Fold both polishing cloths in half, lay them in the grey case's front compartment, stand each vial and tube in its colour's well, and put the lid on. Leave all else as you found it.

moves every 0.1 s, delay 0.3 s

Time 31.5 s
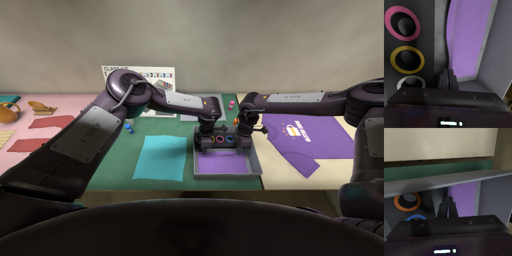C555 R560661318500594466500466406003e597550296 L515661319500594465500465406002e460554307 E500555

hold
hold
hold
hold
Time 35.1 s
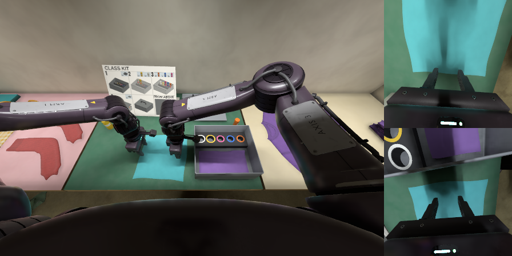C555 R482657317500600499492499400049e546553309 L437657320500600499492499400048e386550284 E500555

hold
hold
hold
hold
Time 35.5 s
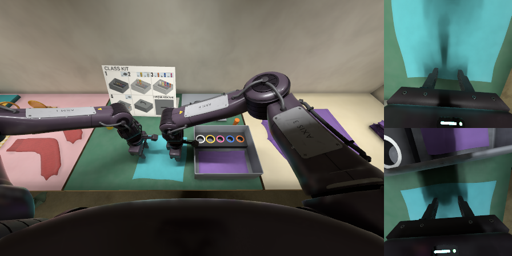C555 R481662317501600500492500400049e545555309 L436661320500600500492500400048e386551284 E500555

R502499500 L502499500
R503499500 L503499500
hold
L502499499
L501499499
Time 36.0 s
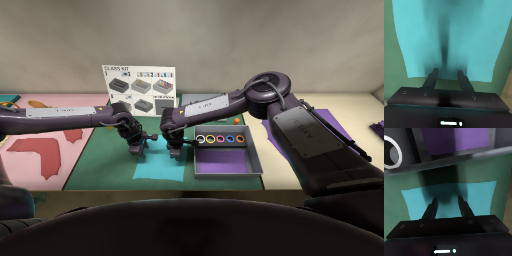C555 R482662317501600500492500400049e545555309 L437661321500600500492500400048e387551285 E500555

hold
R501501499500499501500 L500501497
R501507498500497501500 L500506494500497500500
R502511498501496500500 L501511492500496500500
R501512498 L501512495
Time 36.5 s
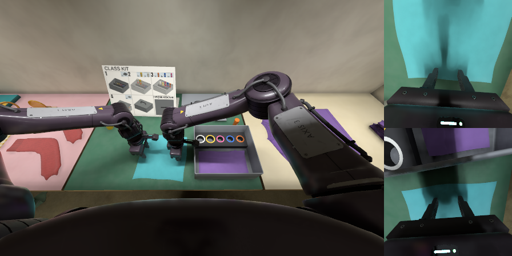C555 R482662317500600500492500400049e545555309 L437661321500600500492500400048e387551285 E500555

R501511499 L501510498
R501507500 L501506499
L501505499
R501505500
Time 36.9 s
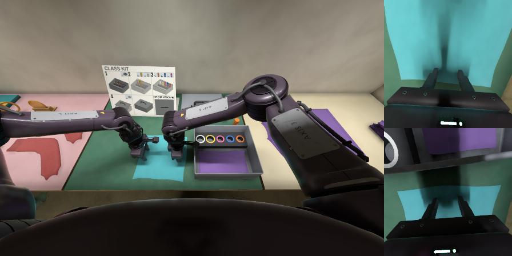C555 R482666317500600500496500400049e544557309 L437666319500600500496500400048e387554285 E500555

R501504500 L501504499
L501503499
hold
hold
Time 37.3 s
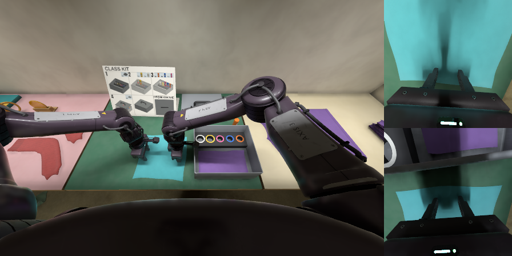C555 R482666318500600500496500400049e544558309 L437666320500600500496500400048e387554286 E500555

R501503499500500500490 L501503499500500500490
R501503499500500500490 L501502499500500500490
R501503499500500501490 L501502499500500500490
hold
L501502499500500500490
R501502499500500500490 L501502498500500499490
R501502499500500500490 L501502498500500499490
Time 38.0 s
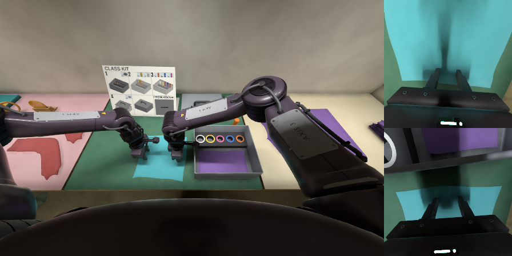C555 R482666317500600500496500400044e544557309 L437666319500600500496500400040e387554286 E500555

R501503499500500500490
R501503499500500500490 L501502499500500500490
R502503499500500500490 L500503499500500500490
R502503499500500500490 L500503499500500500490
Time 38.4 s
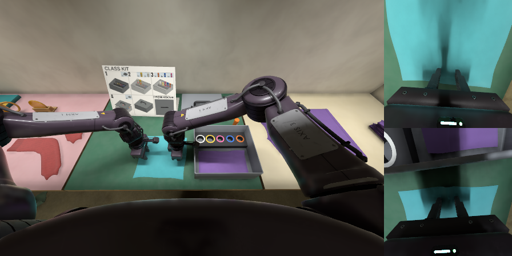C555 R482666317500600500496500400027e544557309 L437666319500600500496500400031e386554285 E500555

R502503499500500500491 L500503499500500500490
R502503500500500500492 L500503499500500500491
R501503500500500500495 L500503499500500500493
L500503499500500500495
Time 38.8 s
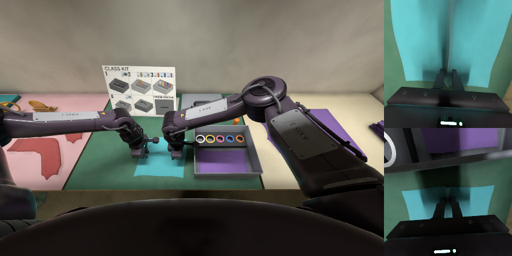C555 R482666317500600500496500400011e544558309 L437666319500600500496500400015e386554285 E500555

hold
hold
hold
hold
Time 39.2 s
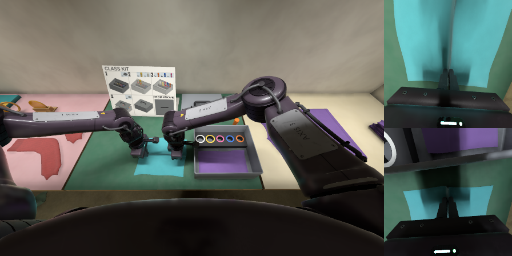C555 R482666317500600500496500400004e544558309 L437666320500600500495500400003e386554285 E500555

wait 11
L500504498
hold
L500503498
hold
hold
hold
hold
hold
hold
hold
hold
L500504498
hold
L500503498
hold
hold
hold
hold
hold
hold
hold
hold
R502494499 L500494498
R502483499 L500483498
R501470499 L501470498
R502461498 L502461497
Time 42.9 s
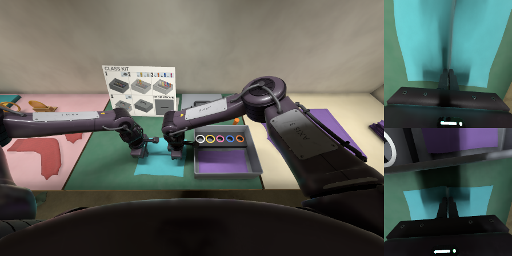C555 R482665317500600500496500400003e545557309 L437665319500600500495500400003e386554285 E500555

R502457498e506474500 L501457498500499501500
R501458499 L501457498
R501459499 L501458499e497482494
R501459499e503472496 L500459499e497482494
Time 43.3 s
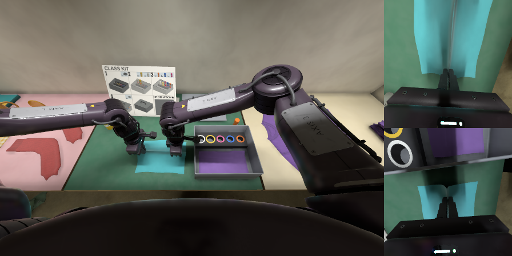C555 R482650317500600500496500400003e549548309 L437650318500600500496500400003e383548280 E500555

R502458499e501466494 L501459499e500478495
R503458498e503469493 L503459498e503473496
R507459497e507468491 L507459497499500500500e508469499
R514462496498500500500e513470490 L514462495498500500500e512468502
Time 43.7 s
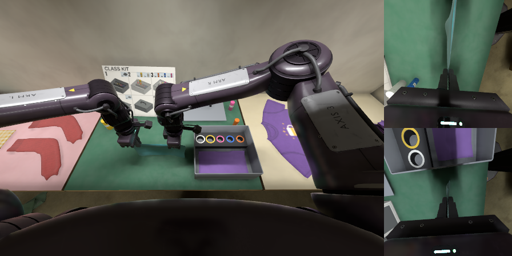C555 R482631317500600500496500400003e551535307 L437631318500600500496500400003e381539276 E500555

R525468493497500500500e523472489 L525468493496500501500e520468510
R536476490496500500500e531476488 L536475490495499501500e527471517
R544486489494500500500e538486489 L543485488494499500500e530480522
R547494488494499500500e541497491 L547494487494500500500
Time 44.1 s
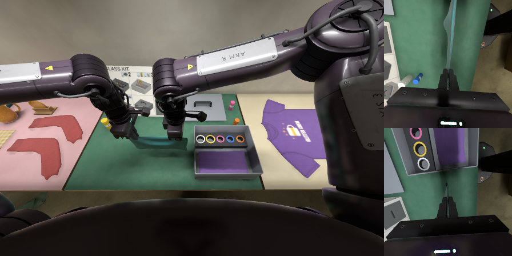C555 R488614315500600498496498400003e559521303 L443615317500600497496497400003e387525277 E500555

R547499487494499500500e541501490 L548499487494499500500
R547500487493499500500 L548500486494499500500
R547500487494499500500 L547500486494500500500
R547499486494500499500 L548500485494500499500
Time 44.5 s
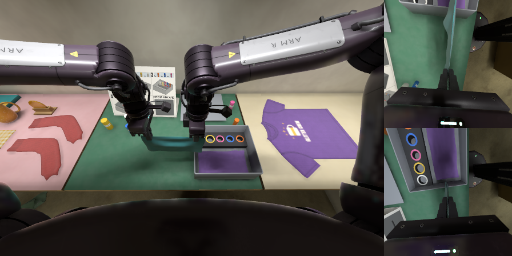C555 R508611310499599489497489401003e576517298 L462611311499599488498488401003e400518287 E500555

R547499486494500499500e532496478 L548500485494499499500
R547500487494499500500e528492474 L548500486494499499500
R547499487494499500500e527497475 L547500487494499499500
R547499487494499499500 L547500487494499500500
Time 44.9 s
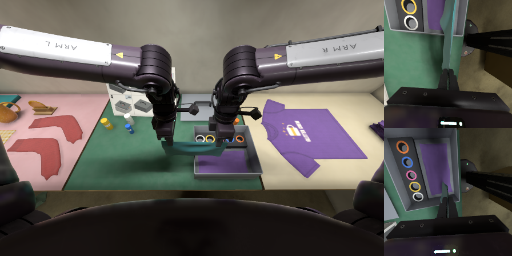C555 R528611304499598480498480402003e594518289 L483610305499598479499479402003e416519297 E500555

R545499487494499499500 L546500486494499500500e542505510
R542499488494500499500 L543500487494500499500
R533499490495500499500 L533499490496500499500
R522499493497499499500e506498490 L522499492497499499500
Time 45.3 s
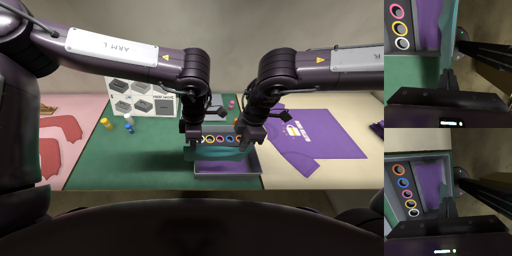C555 R549610299499596471500471404003e607519277 L504611300499595470500470405003e435521303 E500555

R510499496e500495495 L510499495
R501499498e498497500
hold
hold
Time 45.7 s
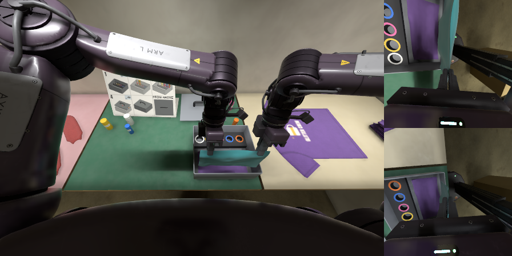C555 R560610296499594466500466406003e610519271 L515610297500594465501465406003e443523305 E500555

hold
L500500499
L498501499
R498499499
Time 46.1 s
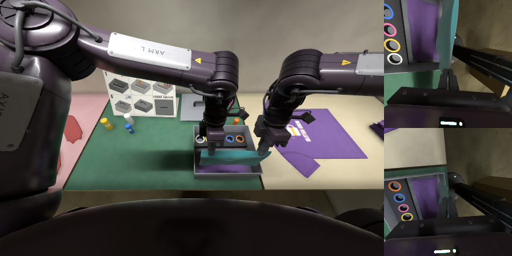C555 R560610296500594466500466406003e611519271 L515610297500594465501465406003e444523304 E500555

hold
R498500499
hold
hold
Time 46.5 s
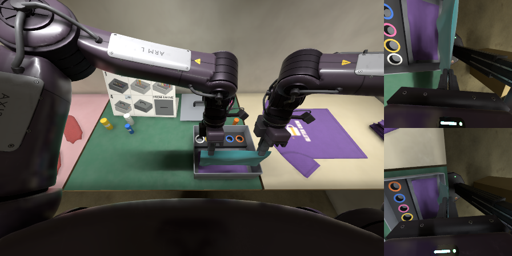C555 R560610296500594466500466406003e611519271 L515611297500594465501465406003e444523305 E500555

hold
hold
hold
hold
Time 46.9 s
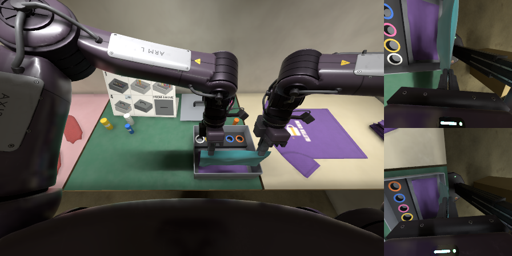C555 R560611296500594466500466406003e611519272 L515611297500594465501465406003e444523305 E500555

hold
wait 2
R499506499 L499506498
R499514499 L499514498501501500500
R499522499 L499522498
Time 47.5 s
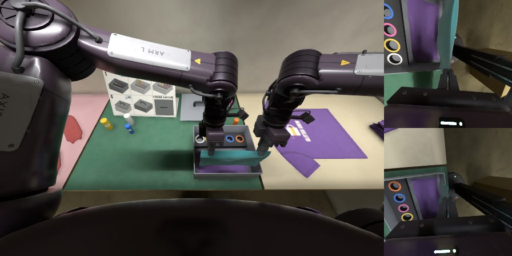C555 R560610296500594466500466406003e611519272 L515611297500594465501465406003e444523305 E500555

R499527497 L499528497500500500500
R499530492 L499531492
R499531487 L498531487e504518505
R499530485 L498530485e504515504
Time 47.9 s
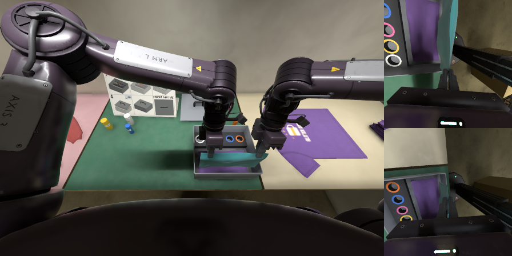C555 R560618296500594466500466406003e611523275 L515618296500594466500466406003e445529307 E500555

R499527487e503519506 L499527487
R499520498e500517508 L499521498
R500515510 L499515511
R499512521 L498512521
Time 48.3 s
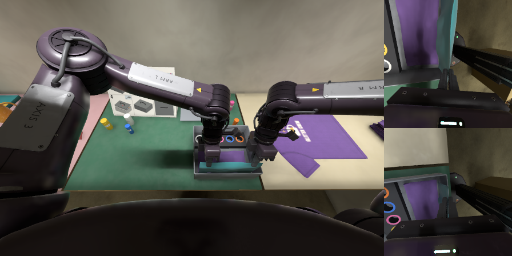C555 R560632291500594466500466406003e612530278 L515633291500594466500466406003e447536308 E500555

R498511526500500500500e489512517 L498511526
R499512527 L499513526
R500515526 L499515526
R499517525 L499517525
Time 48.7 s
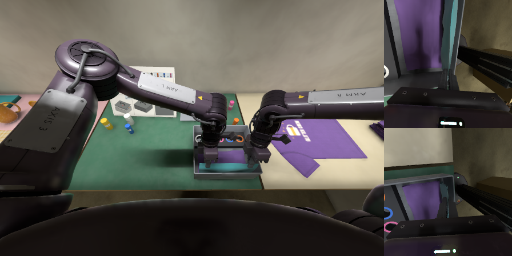C555 R560639298500594466500466406003e608534284 L515639298500594466500466406003e449539309 E500555

R499519524e485515517 L499519524
R499521521e487519515 L499521520
R499522518e486519514 L499522518
R499520514 L499521514
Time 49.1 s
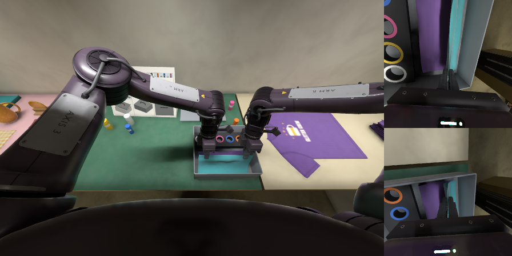C555 R560647309500594465500465406003e602540291 L515647310500594465500465406003e455544308 E500555

R499517510 L499518511
R499512506 L499511506
R500506503500500500519 L498506502500500500519e505511499
R500502500 L498502500e502510499
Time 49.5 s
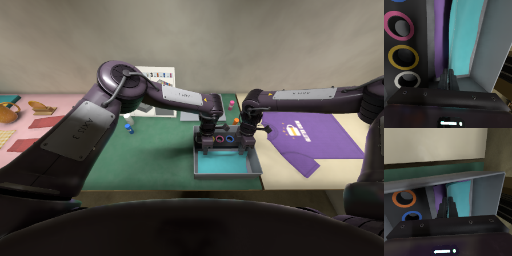C555 R560657317500594466500466406003e597546295 L515657317500594465500465406003e460550307 E500555

Re500505500 Le502505499
L499500499501500500500
hold
hold
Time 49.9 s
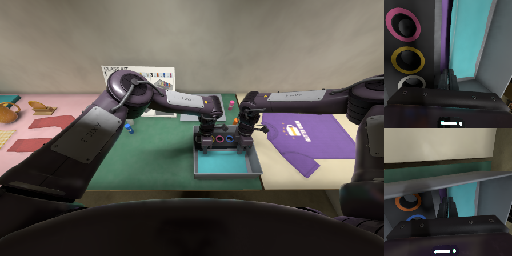C555 R560660319500594465500465406003e597548296 L515659319500594465500465406006e460553307 E500555

hold
hold
hold
hold
R498499498 L498498498
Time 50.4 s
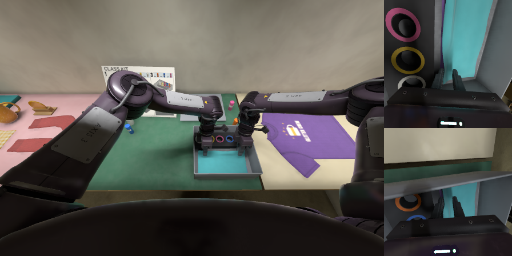C555 R560659319500594465500465406022e597548296 L515660319500594466500466406022e460553307 E500555

hold
L498499499
R499499499
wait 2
R499490499 L499490498
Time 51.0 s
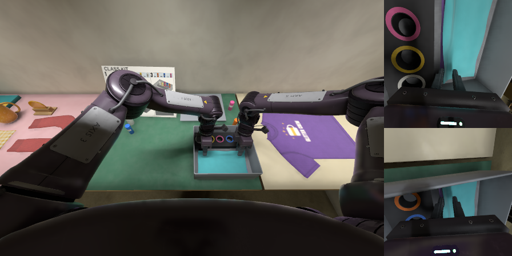C555 R560659318500594465500465406022e597548296 L515659319500594466500466406022e460553307 E500555

R499480499501500500500 L498479498
R499468499503500500500 L496467499
R499460499506500500500 L493459500500500500503
R499463502511500500500 L482459503501500500500
R500472503514501499500 L468467506502500500507e471473500
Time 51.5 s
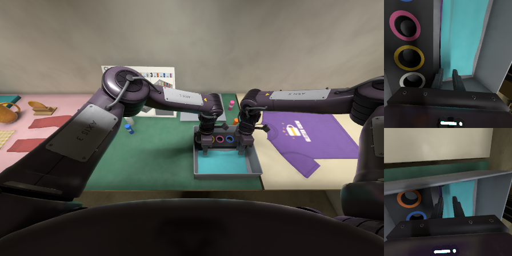C555 R560654318500594466500466406022e600544293 L514653318500594466500466406022e457548308 E500555

R499482503515500499500e517490481 L458480509503500500500
R498491503515500500500e514494483 L452491511504500500503
R499497502512500500500 L449498512504500500500
R499498501508500500500 L449500512504500500504
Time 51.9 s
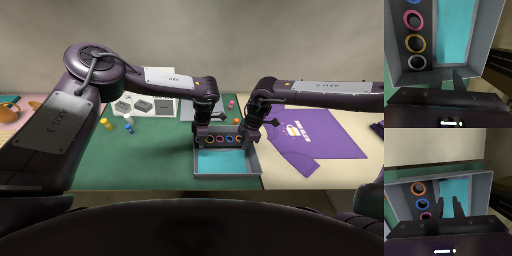C555 R560639320500599484499484401022e609538284 L504637321500595469500469405029e443536308 E500555

R499499500504500500500 L450500511504500500500
L450499511504500500503
L450500511504500500500
L450500511504500501504
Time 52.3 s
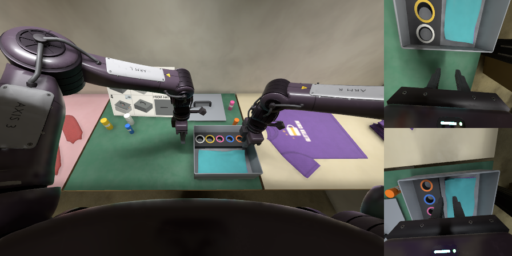C555 R560638321500600500500500400022e613537279 L483636327500597475500475403036e425532306 E500555

L450499511504500501500e471501488
L450499512504500500503e471503487
L450500512504500500500e471507486
L449500511504500500504e474507486
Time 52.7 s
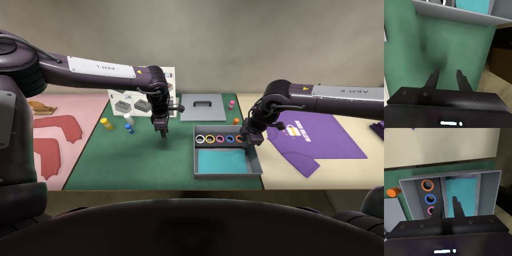C555 R560638321500600500500500400022e613537279 L461636333500598481500481402043e410531300 E500555

L450500511504500500500e476505485
L450499512505500501503e477508485
L450499511505500501500e480509486
L451500511504500500504e484506487
